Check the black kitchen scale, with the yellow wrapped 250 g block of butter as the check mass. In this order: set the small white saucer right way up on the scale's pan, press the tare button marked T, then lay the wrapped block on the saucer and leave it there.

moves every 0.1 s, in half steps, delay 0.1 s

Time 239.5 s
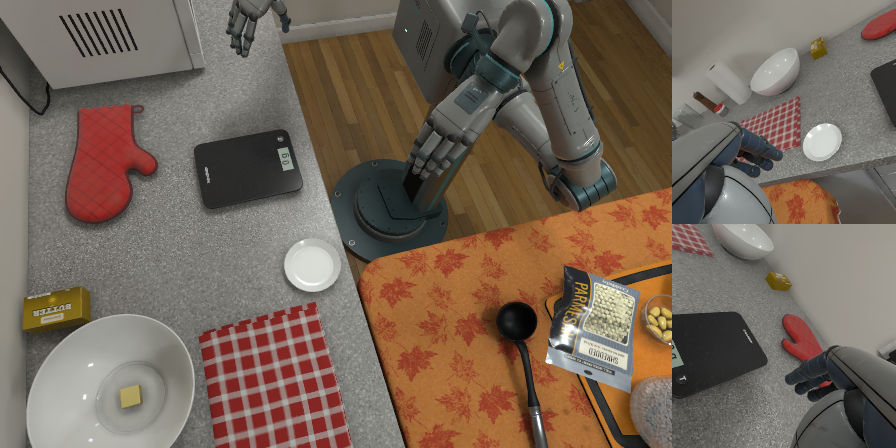C565 R475668433500600500426500432093t515490622i521603619m504605623r487605619l472601598e518616534 L555651358500600499573500568093t515510622i521397619m504395623r487394619l472398598e627666352

hold
L507502492501496497500
L520506477502488495500
L538512458504480494500
L553518444503478492500
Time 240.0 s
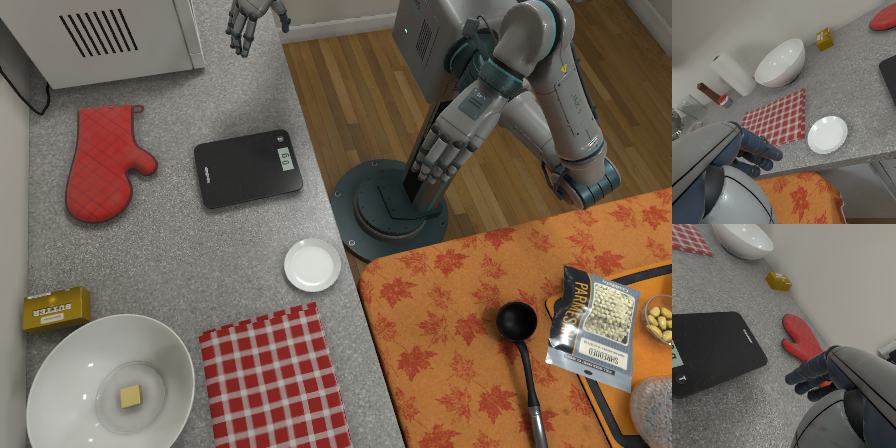C565 R475668433500600500426500432093t515490622i521603619m504605623r487605619l472601598e518616534 L559652354503600501567497574093t515510622i521397619m504395623r487394619l472398598e631667354

L564520433504476489500
L568522428504474489500e554504539
L571524425504472489500e558494548
L572524422503470488500e546490542
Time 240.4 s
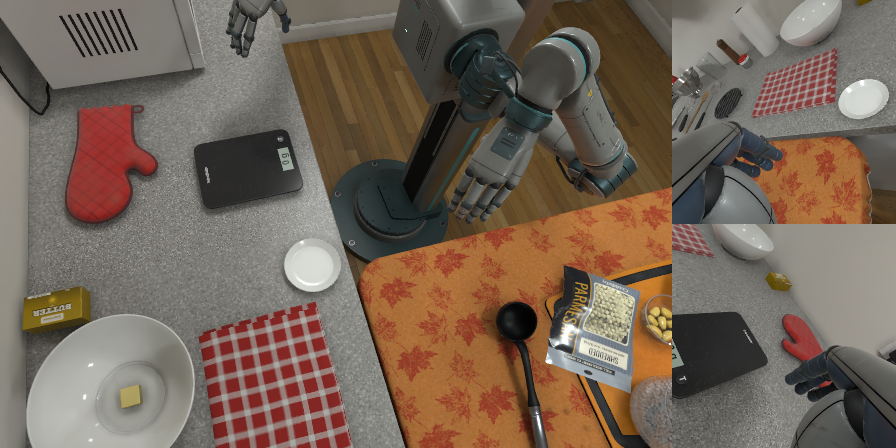C565 R475668433500600500426500432093t515490622i521603619m504605623r487605619l472601598e518616534 L574657339510599506551490585093t515510622i521397619m504395623r487394619l472398598e643667363

L571522425503470488500e534488535
L569522426504472489500e528486531
L569522426504472489500e520488524
L571524425503472488500e512486516
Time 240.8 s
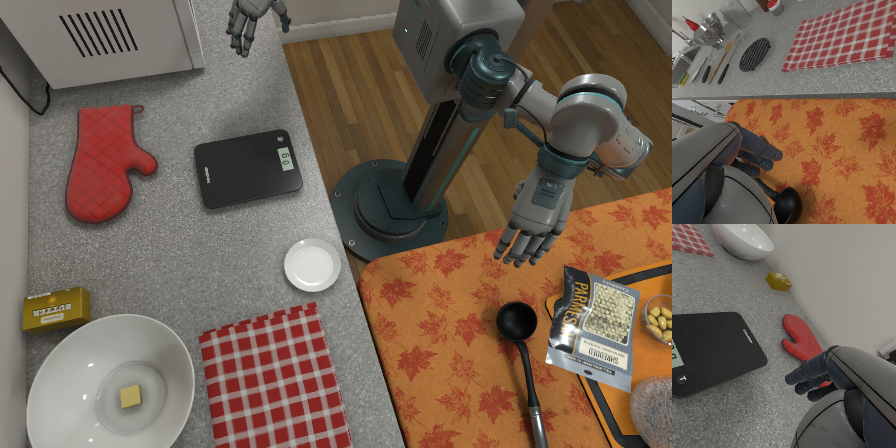C565 R475668433500600500426500432093t515490622i521603619m504605623r487605619l472601598e518616534 L590661323516598513530483594093t515510622i521397619m504395623r487394619l472398598e650664370

L567522427503474488500
L563522431502474490500
L550518446502478490500e497490499
L535512462502480490500e499480503
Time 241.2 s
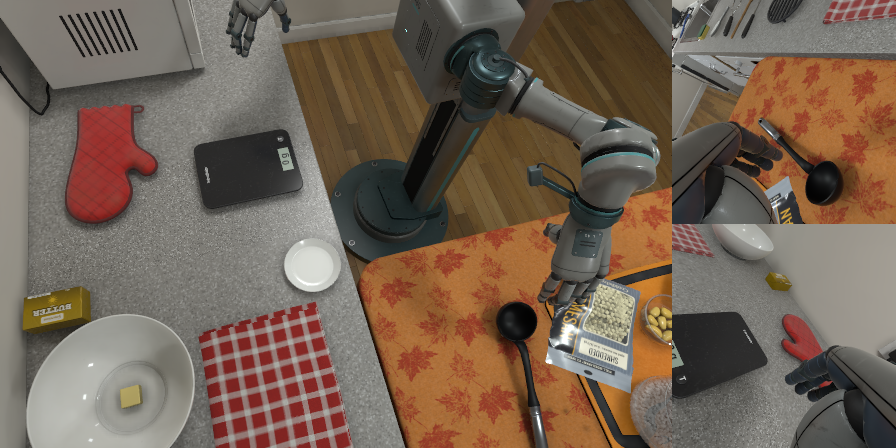C565 R475668433500600500426500432093t515490622i521603619m504605623r487605619l472601598e518616534 L604666309520596520510478597093t515510622i521397619m504395623r487394619l472398598e650662371

L520506477499486494500
hold
hold
L500500500500500500500
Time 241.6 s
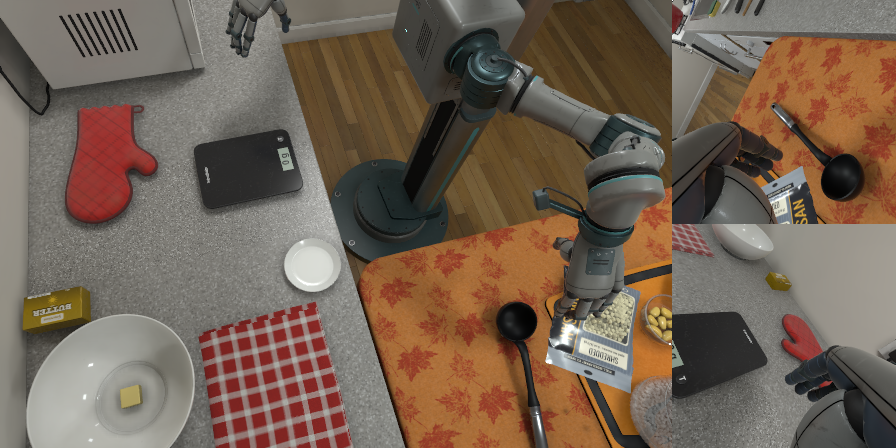C565 R475668433500600500426500432093t515490622i521603619m504605623r487605619l472601598e518616534 L607667306521595521503478597093t515510622i521397619m504395623r487394619l472398598e650661371

hold
hold
Lt500505500i500494498m500497499r500499500
Lt500513496i500488494m500489494r500494497l500497498
Lt500521489i500476484m500480487r500482489l499491494
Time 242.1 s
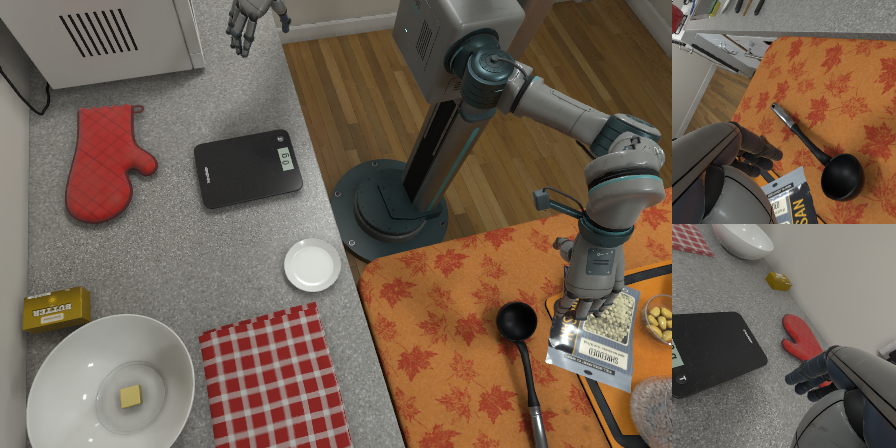C565 R475668433500600500426500432093t515490622i521603619m504605623r487605619l472601598e518616534 L607667306521595521503478597093t515513622i521393618m504393622r487393619l472398598e650661371

Lt499520486i500480485m500479485r500481487l498484487
Lt499514488i500487486m500484486r500483486l498484485
Lt500507492i500499496r500491490l497487485
Lt501503496i500498496r500496495
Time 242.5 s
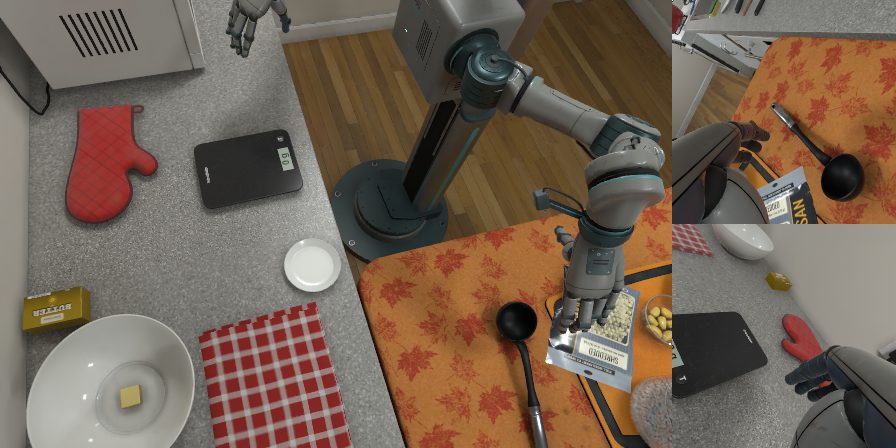C565 R475668433500600500426500432093t515490622i521603619m504605623r487605619l472601598e518616534 L607667306521595521503478597093t514535608i521371601m504370605r487372605l470381584e650661371

Lr500497496l499496495
L500502500500498500500
L499504498496490502500
L500508496492484506500r500502502l501502503
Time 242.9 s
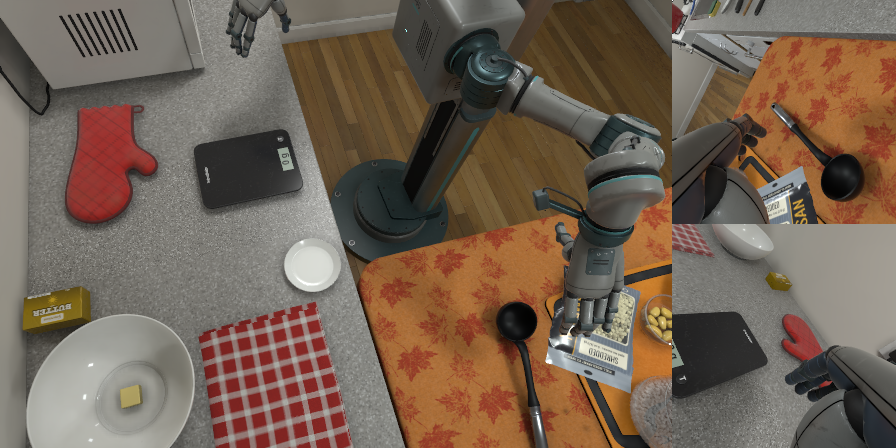C565 R475668433500600500426500432093t515490622i521603619m504605623r487605619l472601598e518616534 L607667306521595521502478598093t515537605i521370599m504368603r487368600l468376577e650660371

L500512496491478509500t500496503i500502502m500502501
L502514495490476507500i500505505m500505505r500505504l501504505
L501516493488474508500t500496503r500504504l501503504
L498520492487472510500t500496502i500505504m500504504r500505504l501503504
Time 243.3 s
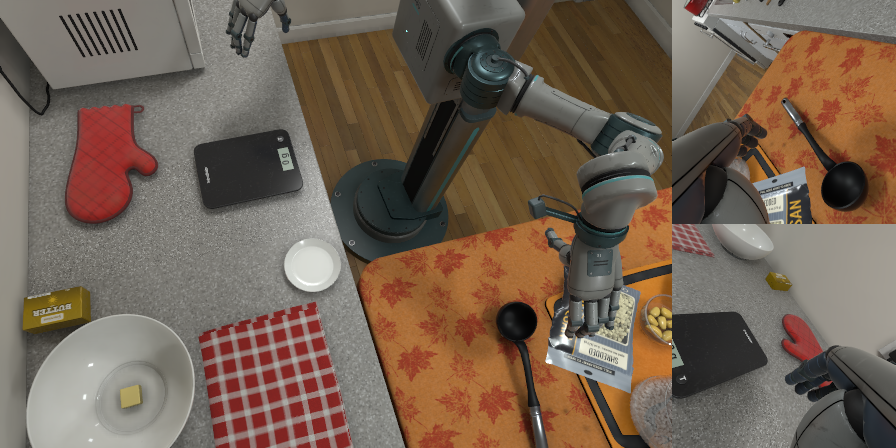C565 R475668433500600500426500432093t515490622i521603619m504605623r487605619l472601598e518616534 L607670304512598517486485598093t515534608i521373602m504371606r487372603l469379581e652662373

L498524492487470510500t500496502i500506505m500505505r500504504l501502503
L499526489487470510500t500496502m500505504r500505504l501504504e509512509
L499528487485468511500t500496505i500505504m500506504r500504504l501504505e509512509
L499530487485468509500t500493506i500505504m500506504r500505504l501504504e505508506
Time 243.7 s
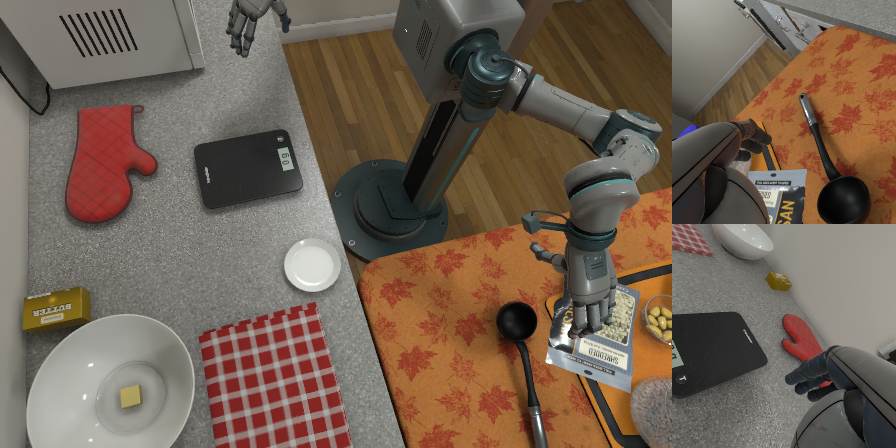C565 R475668433500600500426500432093t515490622i521603619m504605623r487605619l472601598e518616534 L606675302501600509465492593093t515530610i521379608m504377611r487378608l471383586e653663375

L499532487485468509500i500505504m500505504r500505504l501503503
L499534487485466511500t500492504i500505504m500504504r500507504l501504504
L499532489485468511500t500492504i500505504m500505504r500506504l500504504
L499530489485468511500t500492504i500506504m500506504r500506504l500505504
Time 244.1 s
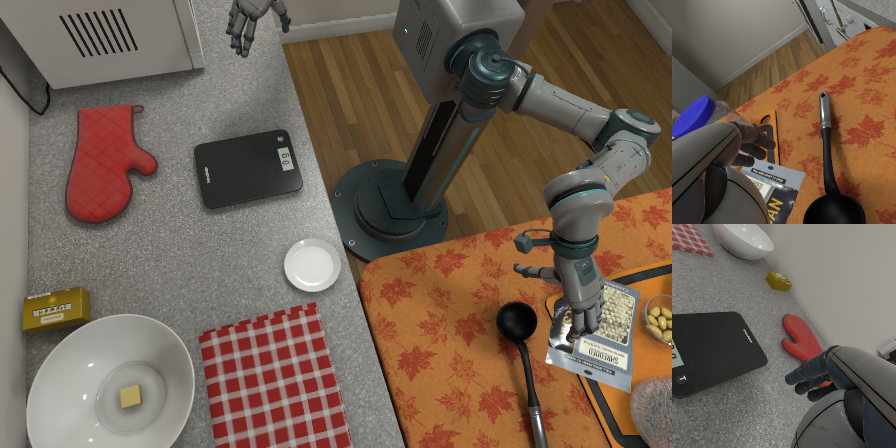C565 R475668433500600500426500432093t515490622i521603619m504605623r487605619l472601598e518616534 L605682299493600497443498582093t515521617i521385613m504383616r488384613l472388591e655664377

L498528490487468510500i500507504m500506504r500504503l500505504
L498524492486470509500t500497501i500508504m500506503r500506503l500504503
L498524492486470509500t500496501i500506503m500506503r500506503l500505503
L499520494487472510500t500497501i500503501m500503501l500505503
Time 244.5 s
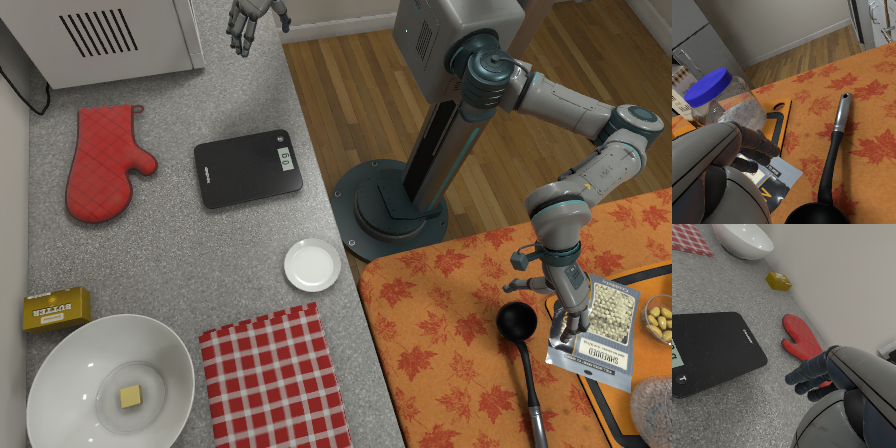C565 R475668433500600500426500432093t515490622i521603619m504605623r487605619l472601598e518616534 L605688296487598484425501566093t515514620i521394618m504391621r488391618l472394595e655662378

L497518495489474510500t500490501i500508502m500506501
L498514496490476507500t500498501i500501501m500502501
L498512496490478507500t500493501i500503501m500503501
L499508498492482506500t500504500i500496499m500499501
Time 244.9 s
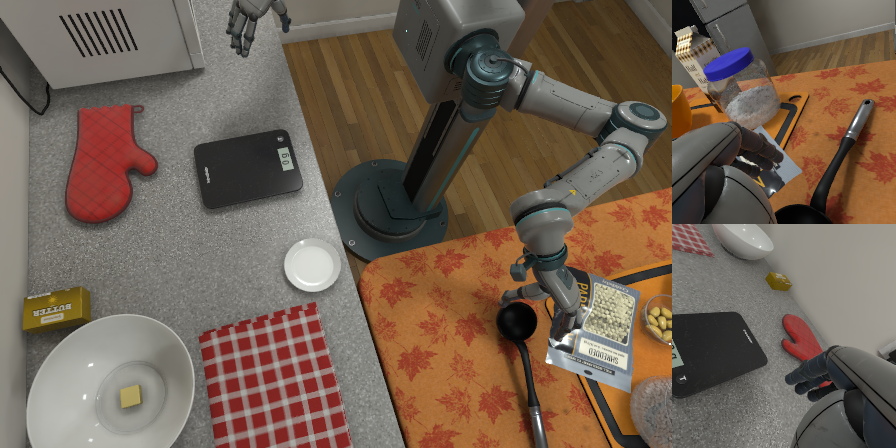C565 R475668433500600500426500432093t515490622i521603619m504605623r487605619l472601598e518616534 L604692295485595473414501550093t515507622i521399620m504396623r488394619l472398598e654659377

L500504500495490504500i500498499m500499500l500502501
L500502500
hold
hold
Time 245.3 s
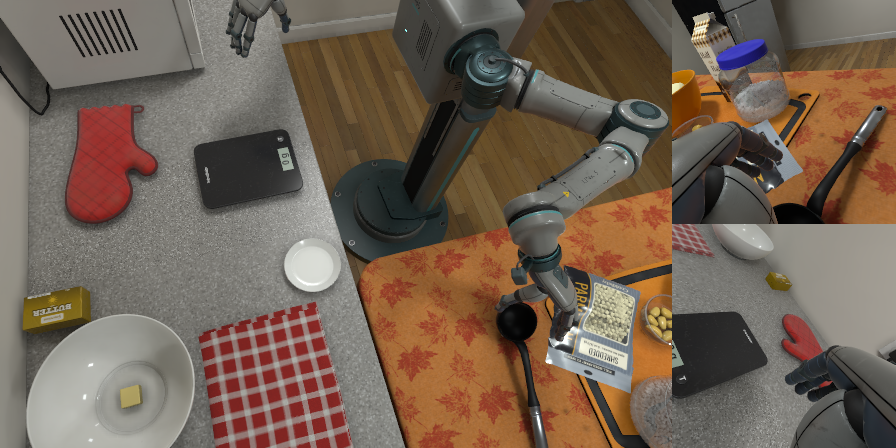C565 R475668433500600500426500432093t515490622i521603619m504605623r487605619l472601598e518616534 L604692294484594469410500544093t515510622i521397619m504395623r488394619l472400599e654658377

L501520502504496498500e497506495
L501542502505494497500
L500560500503494496500
L501570502503496496500
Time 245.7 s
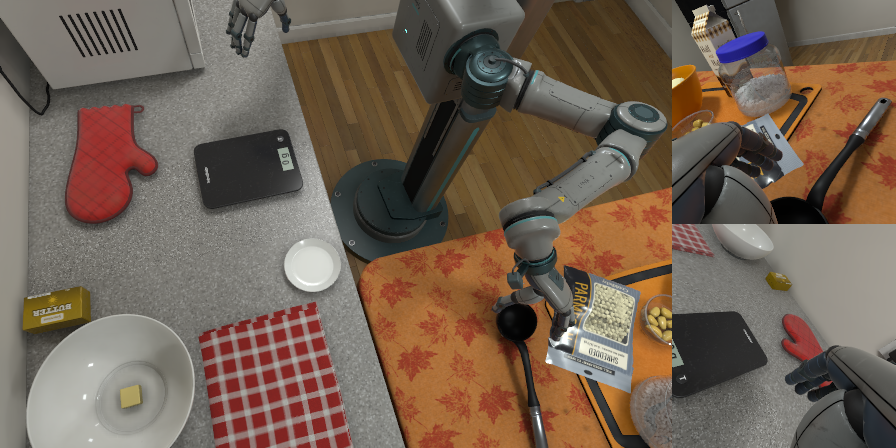C565 R475668433500600500426500432093t515490622i521603619m504605623r487605619l472601598e518616534 L604698295486595471409500542093t515510622i521397619m504395623r488394619l472400599e653659376

L499562503502498499500
L500544500
L500522500
hold
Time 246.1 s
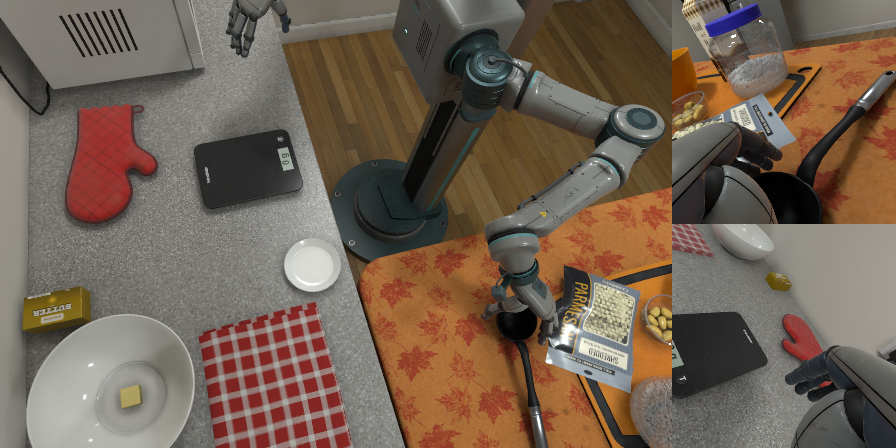C565 R475668433500600500426500432093t515490622i521603619m504605623r487605619l472601598e518616534 L604710295488595472408500540093t515510622i521397619m504395623r488394619l472400599e653660375

hold
Lt500494500i500503501m500506500r500506500
Lt500488500i500508503m500512500r500512500l500504503
Lt500488500m500512500r500512500
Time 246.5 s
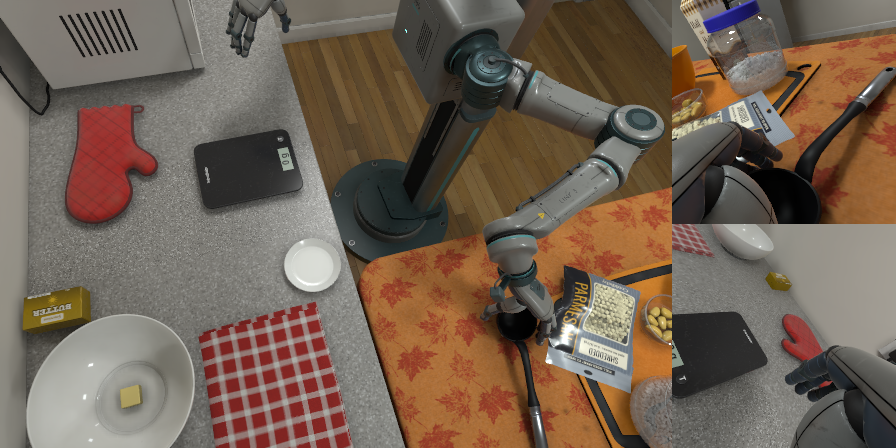C565 R475668433500600500426500432093t515490622i521603619m504605623r487605619l472601598e518616534 L604711295488595472408500540089t515504622i521400620m504401623r488401620l472401600e653660375

Lt500489500i500506502m500512500r500511500
Lt500488500i500508502m500512500r500511500l500506503
Lt500489500i500511502m500512500r500511500l500509504
Lt499494500i500512501m500506500r500510500l500510504
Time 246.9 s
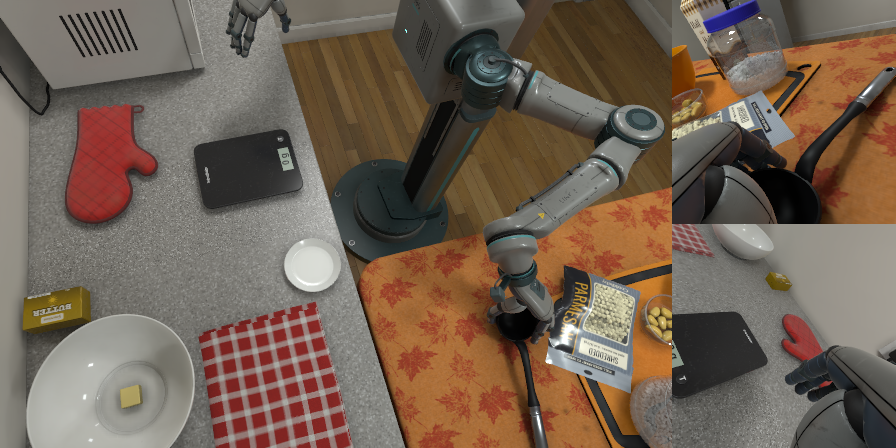C565 R475668433500600500426500432093t515490622i521603619m504605623r487605619l472601598e518616534 L604710295488595472408500540065t515493622i521410623m504414623r488415620l472409603e653660375

Lt500503500i500501500m500500499r500502500
Lt500489499i500502500m500502499
Lt501474497i499508501m500505499
Lt502466494i499515501m500509499
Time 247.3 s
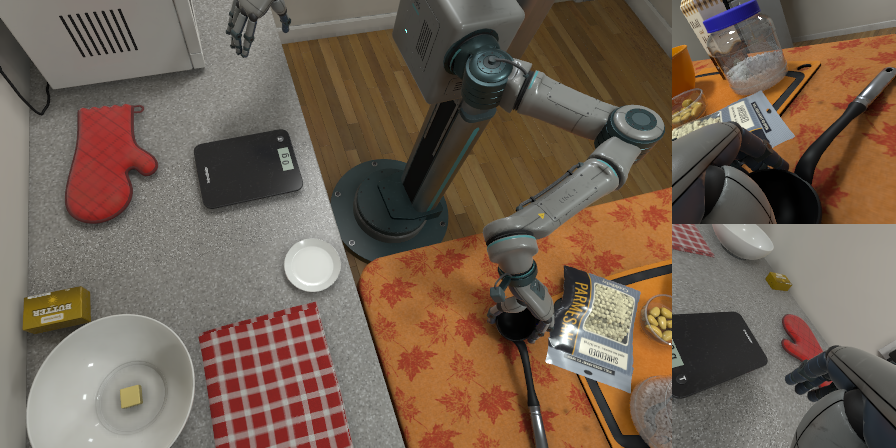C565 R475668433500600500426500432093t515490622i521603619m504605623r487605619l472601598e518616534 L604711295487595472408500540063t515491622i521412623m504414622r488417620l472415606e653660375

Lt502470495i499516501m501511499r500505499
Lt502468493i499520500m501515499l500504501
Lm501515498r500506500
Lt502467492i498518499
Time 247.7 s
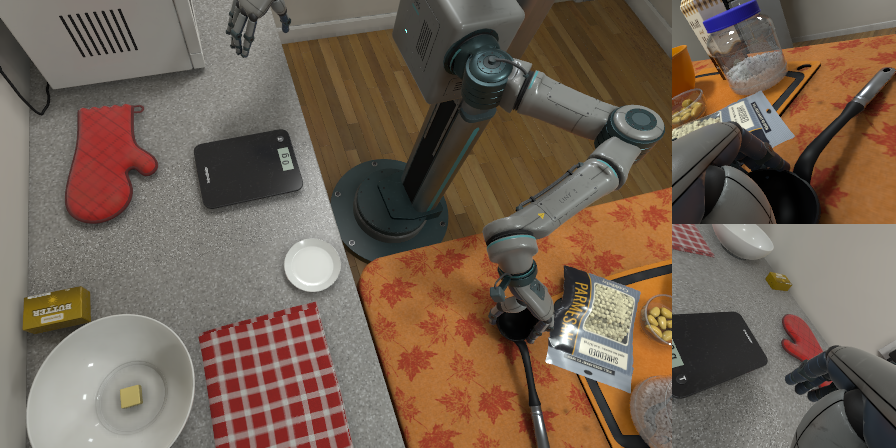C565 R475668433500600500426500432093t515490622i521603619m504605623r487605619l472601598e518616534 L604711295487595472408500540060t516491622i522415623m503416623r487419619l472418606e653660375

Li498516500m501513498r501505500
hold
hold
L500496500
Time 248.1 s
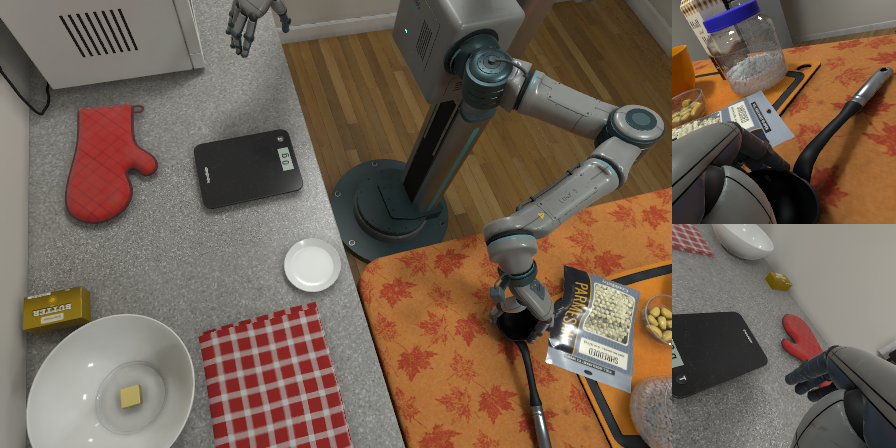C565 R475668433500600500426500432093t515490622i521603619m504605623r487605619l472601598e518616534 L604711295487595472408500540060t517490622i522413623m503415623r487419620l472419607e653660375

L500492500
L500490500t499468492i498518500m501514498
L500488500
L500488500
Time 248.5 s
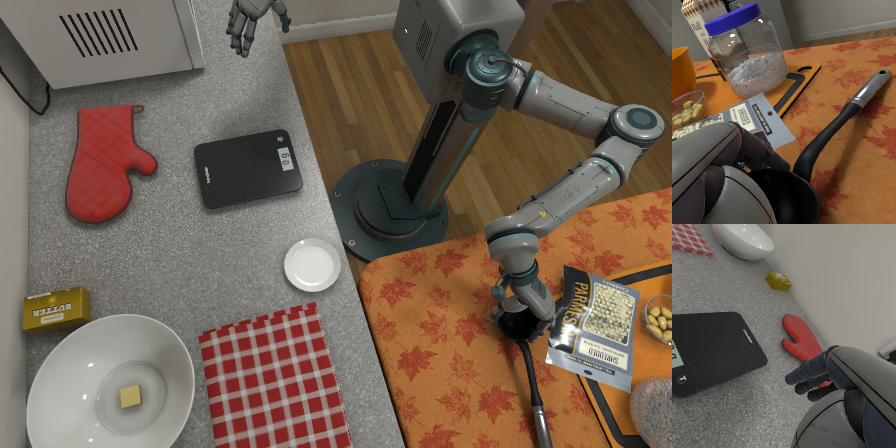C565 R475668433500600500426500432093t515490622i521603619m504605623r487605619l472601598e518616534 L604708295487595472408500540060t517489623i522413623m503415623r487419620l472419607e653660375

L500488500
L500488500
L501488502t498468492m502514498
L501490502
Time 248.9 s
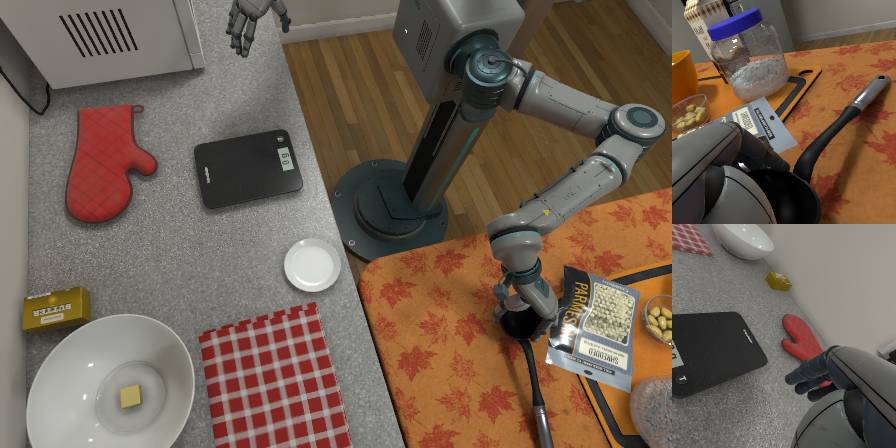C565 R475668433500600500426500432093t515490622i521603619m504605623r487605619l472601598e518616534 L604706295488595472408500540060t517489623i522414623m503415623r487419620l472419607e653659375

L500494500
hold
hold
hold
L496490502494502501500
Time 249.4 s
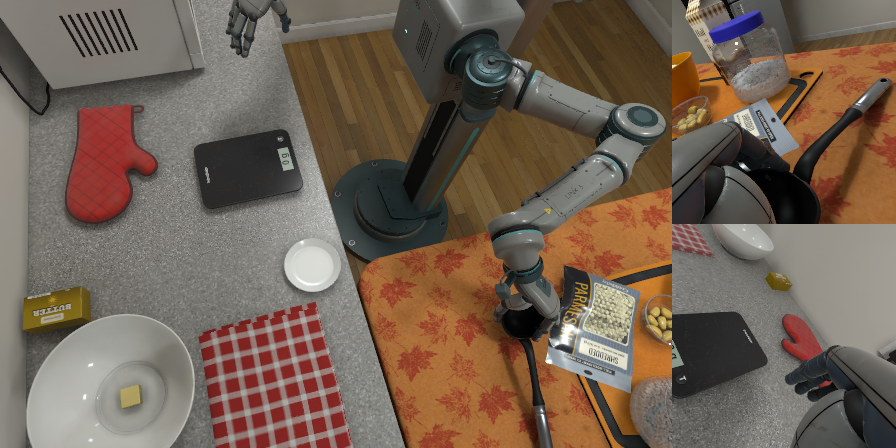C565 R475668433500600500426500432093t515490622i521603619m504605623r487605619l472601598e518616534 L604705295488595472408500540060t516489623i522414623m503415623r487419620l472419607e653659375

L492480502488506499500
L490470502486508498500
L486466504485508500500e510508511
L487468501485508500500e509512509
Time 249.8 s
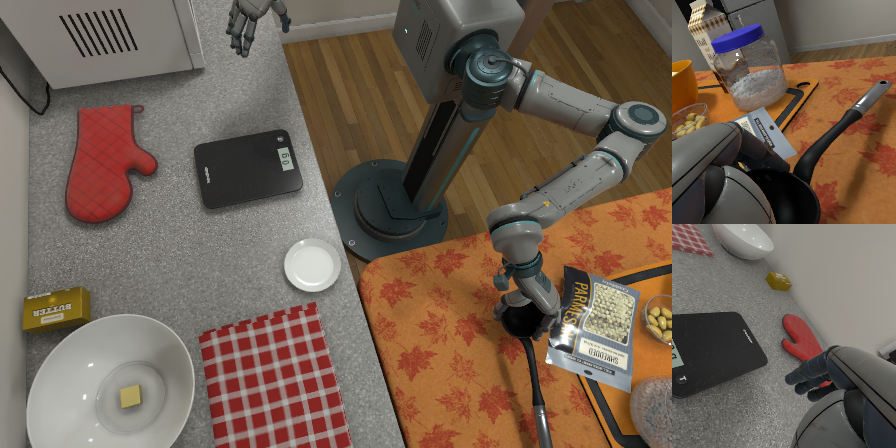C565 R475668433500600500426500432093t515490622i521603619m504605623r487605619l472601598e518616534 L603701295487593465410504544060t516489623i522414623m503415623r487419620l472419607e654660377

L491476500487506500500
L494488501491504500500
L498496501
hold
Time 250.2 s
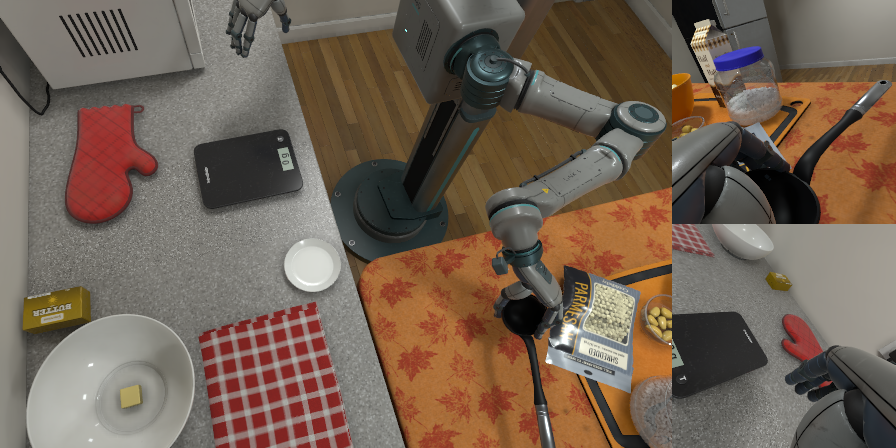C565 R475668433500600500426500432093t515490622i521603619m504605623r487605619l472601598e518616534 L601696295485590458412508547060t516489623i522414623m503415623r487419620l472419607e655661378

hold
L488498508498508496500
L472496515497518495500
L455494526497522493500
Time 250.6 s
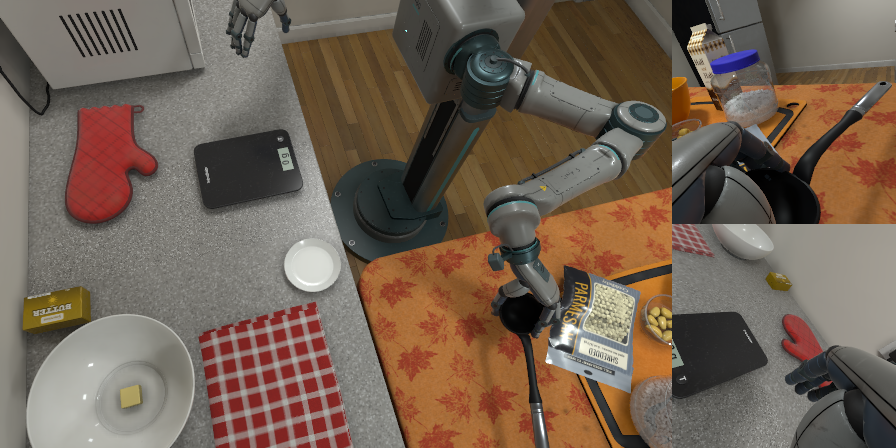C565 R475668433500600500426500432093t515490622i521603619m504605623r487605619l472601598e518616534 L598696296485590458416510553060t516489623i522414623m503415623r487419620l472419607e655661379

L440494532498524490500
L426494539498528490500
L418492543496530491500
L416492546496530491500
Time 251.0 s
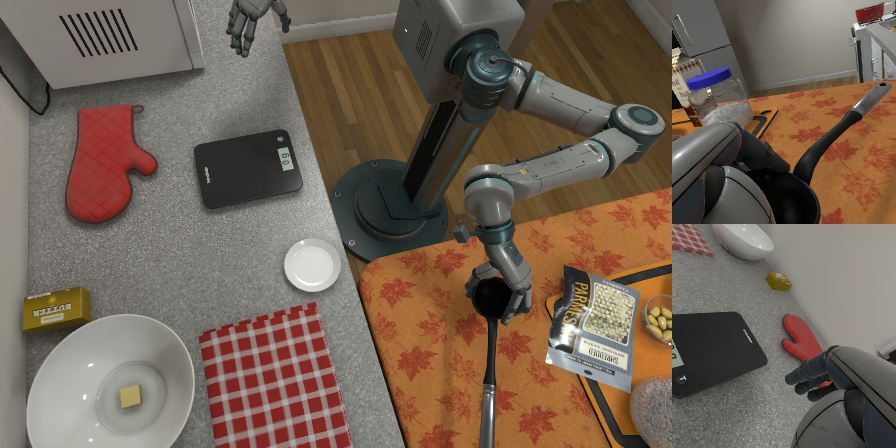C565 R475668433500600501426500432093t515490622i521603619m504605623r487605619l472601598e518616534 L583695305483590460429517568060t515489623i522414623m503415623r487419620l472419607e653661375

L412492548498530490500
L409492547497532488500
L409494547497534488500
L409494542497534488500
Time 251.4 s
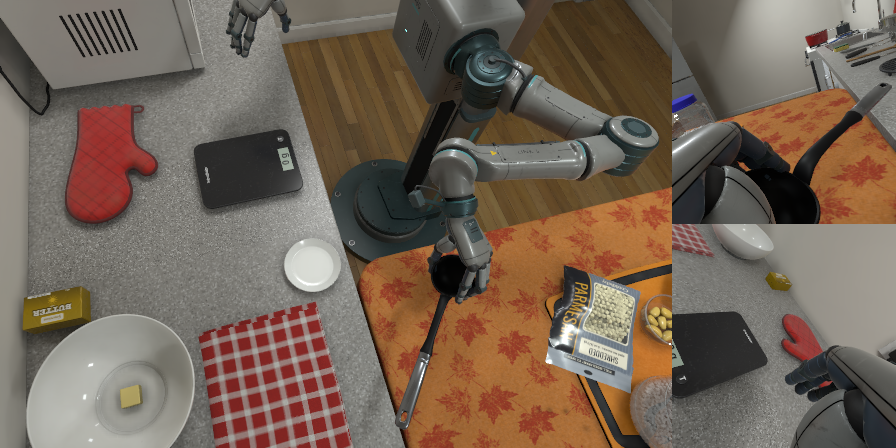C565 R475668433500600501426500432093t515490622i521603619m504605623r487605619l472601598e518616534 L563693315482591462449525583060t515489623i522414623m503415623r487419620l472419607e645661366

L406494540497536488500
L403498534497536488500
L405500529495534489500
L405500524496532491500
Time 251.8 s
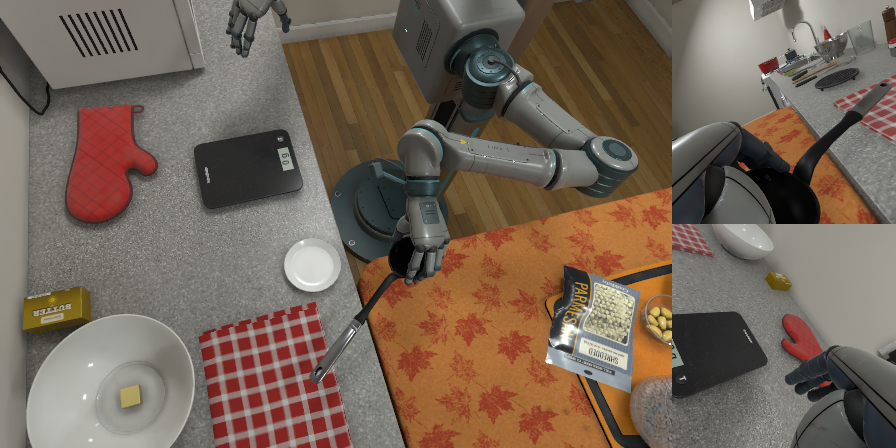C565 R475668433500600501426500432093t515490622i521603619m504605623r487605619l472601598e518616534 L543693322481591464475530592060t515489623i522414623m503415623r487419620l472419607e632664355

L403500519496532491500
L402504513496532491500
L400506509498532490500t499468492i497517500r502505500
L402506504496528491500
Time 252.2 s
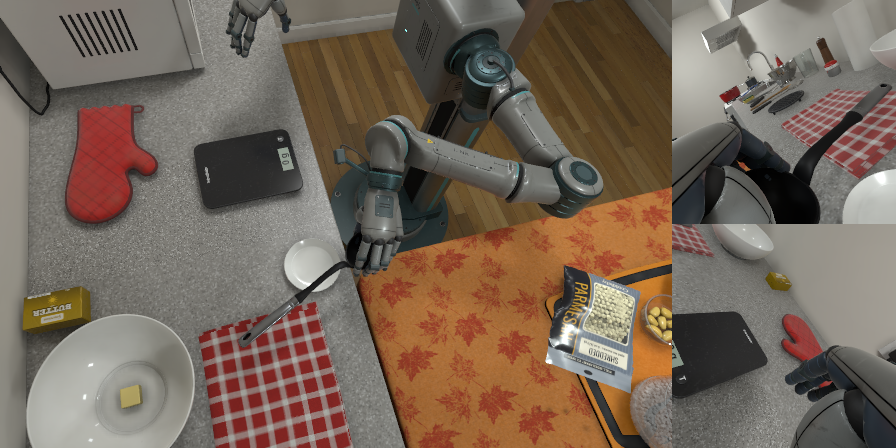C565 R475668433500600501426500432093t515490622i521603619m504605623r487605619l472601598e518616534 L521693325480593468501533594060t515489623i522414623m504415623r487419620l472419607e616668347

L403508497497526493500
L404510492497526493500
L406510487496522495500
L406512484496514497500e424524498
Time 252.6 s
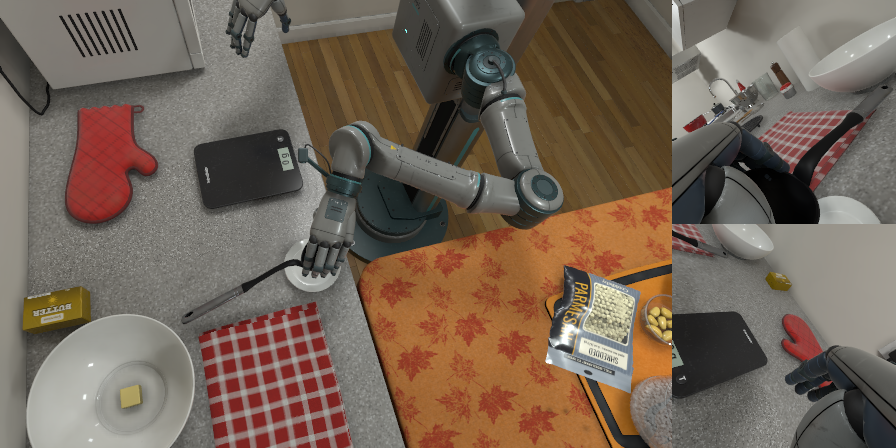C565 R475668433500600501426500432093t515490622i521603619m504605623r487605619l472601598e518616534 L500695323481593469520534592060t514489622i521414623m504415623r488419620l472419607e599673344

L408512483497508499500e419528502
L418512485
L431508486
L448504489t501468492m502515498
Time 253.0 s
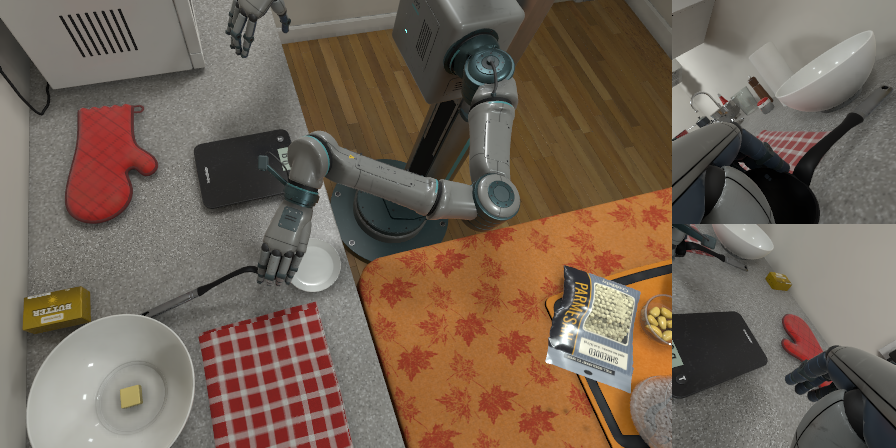C565 R475668433500600501426500432093t515490622i521603619m504605623r487605619l472601598e518616534 L481698320481593470524535591060t514489622i521414623m504415623r488419620l472419607e582677345

L463502491
L481500493
L496500497
hold
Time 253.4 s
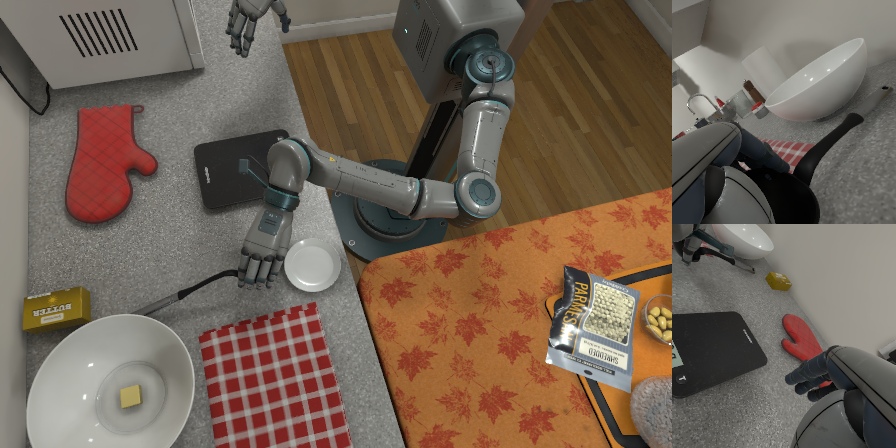C565 R475668433500600501426500432093t515490622i521603619m504605623r487605619l472601598e518616534 L476698319480593469524535591060t514489622i521414623m504415623r488419620l472419607e578678346

Lt502468492
L499500498
L491502495501500502500
L480506490502500504500
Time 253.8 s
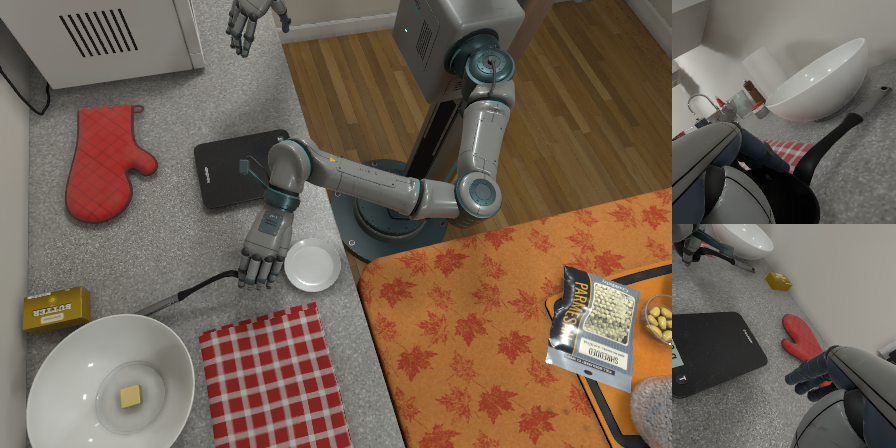C565 R475668433500600500426500432093t515490622i521603619m504605623r487605619l472601598e518616534 L476699318480593470523535591060t515489623i521414623m504415623r488419620l472419607e577678346

L466510485501500506500
L456512481500502509500
L446510479501502506500
L442504476500502504500e449508519
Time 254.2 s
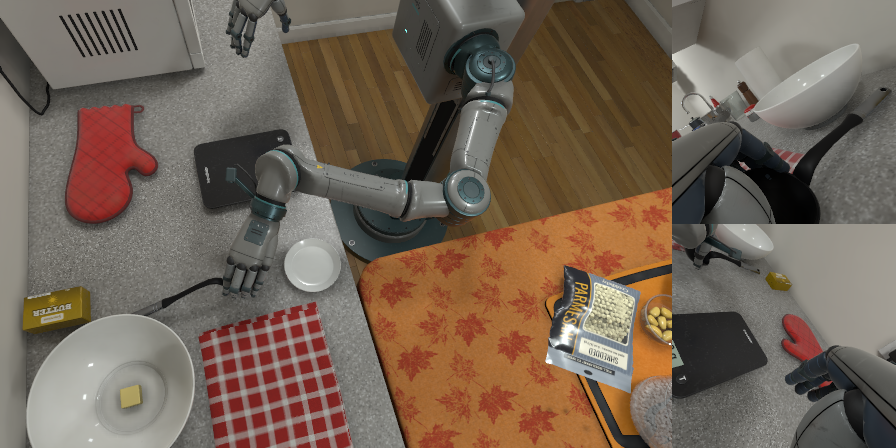C565 R475668433500600501426500432093t515490622i521603619m504605623r487605619l472601598e518616534 L466701314476593471523535591060t515489623i521414623m504415623r488419620l472419607e570678348

L442502479
L443502482t503468492i497517500r500505499
L449498484
L450498483
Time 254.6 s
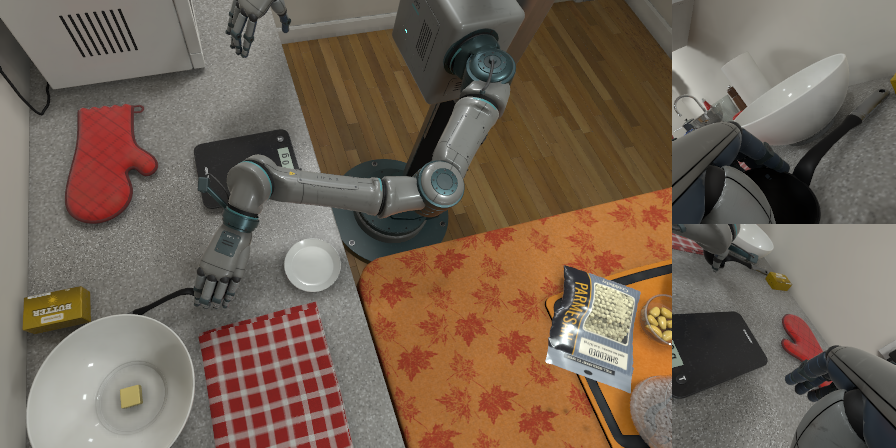C565 R475668433500600501426500432093t515490622i521603619m504605623r487605619l472601598e518616534 L454702309475592471523534591060t516489623i521414623m504415623r487420619l472419607e558678354

L456498485
L458496486499502503500
L465498487498506501500
L474498488498508501500
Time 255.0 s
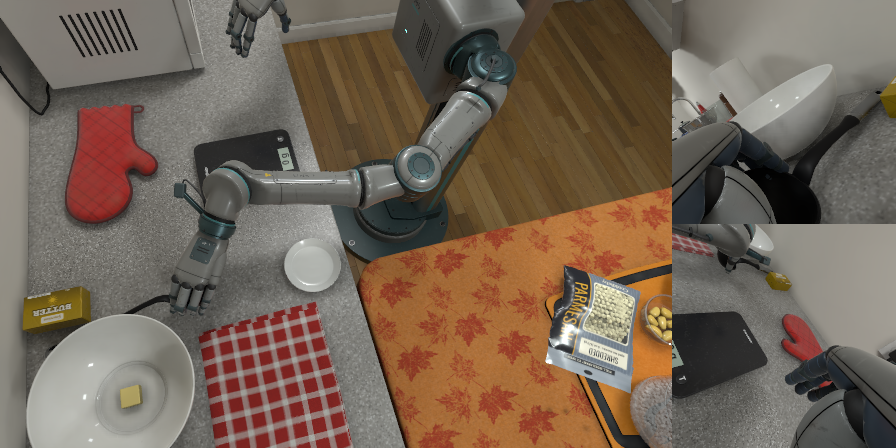C565 R475668433500600501426500432093t515490622i521603619m504605623r487605619l472601598e518616534 L445702306474592472525535591060t516489623i521414623m504415623r487421619l472419607e549676360

L485498487498508501500
L492496488499512503500
L498496492501512502500
L502498495500512500500t500468492r501504500e511510490
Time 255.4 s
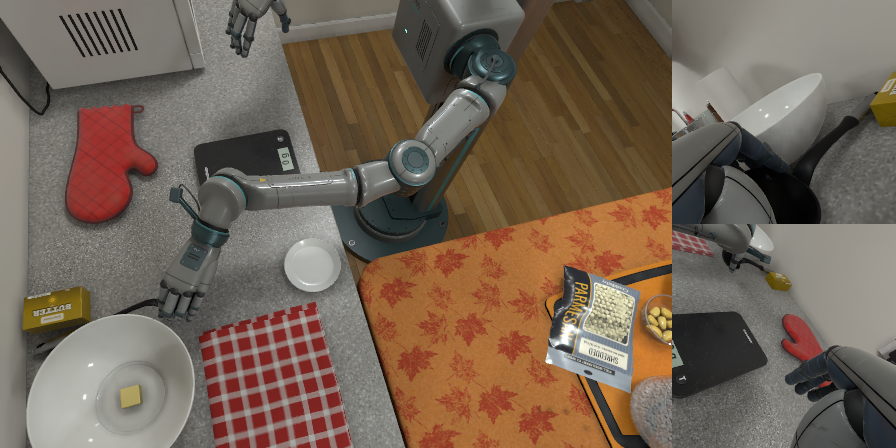C565 R475668433500600500426500432093t515490622i521603619m504605623r487605619l472601598e518616534 L442701304472592474531535588060t516489623i520414623m504415623r487421619l472419607e548675361

L502500499500510500500
L503502501501510502500
L504500500501512502500
L504498500500512500500
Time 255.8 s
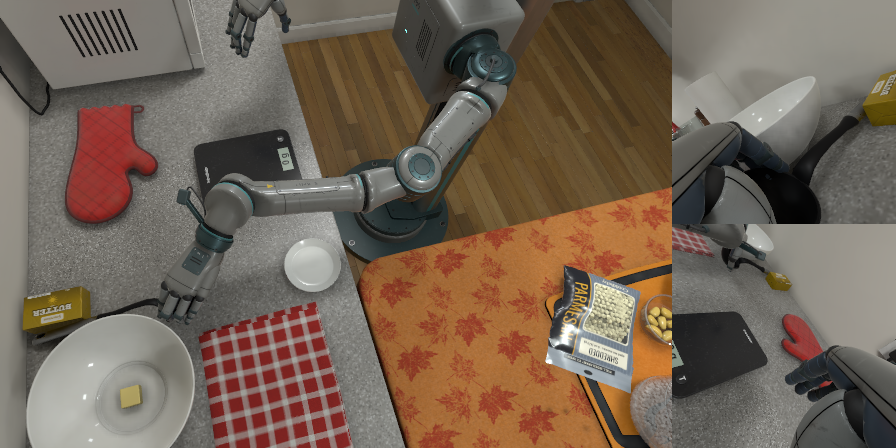C565 R475668433500600500426500432093t515490622i521603619m504605623r487605619l472601598e518616534 L443701304469592476539535585060t517489623i520413623m504415623r487421619l472419607e552677358

L507498501500512500500
L505500502500514500500t498468492
L507502501500514500500
L507502501502516499500
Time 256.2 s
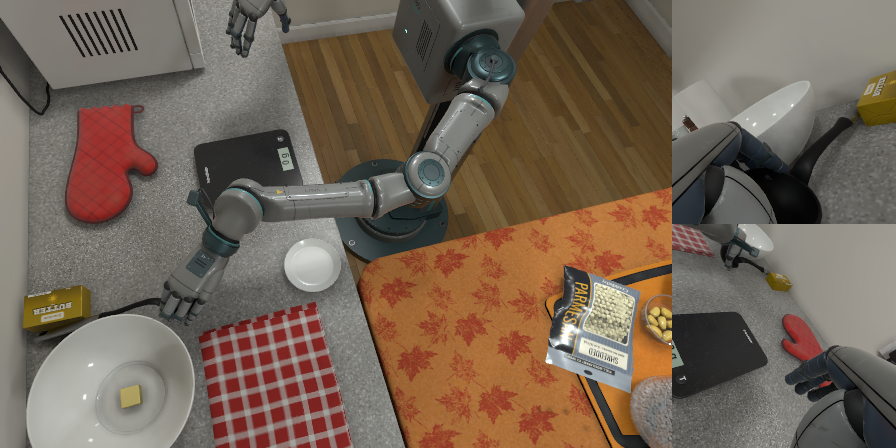C565 R475668433500600500426500432093t515490622i521603619m504605623r487605619l472601598e518616534 L444701304467592479546536581059t518489623i520414623m504416623r487421619l472419607e556677355

L509500500502514499500t496469492m502513499
L509500500500514500500
L507500501500514500500
L506500499502514499500
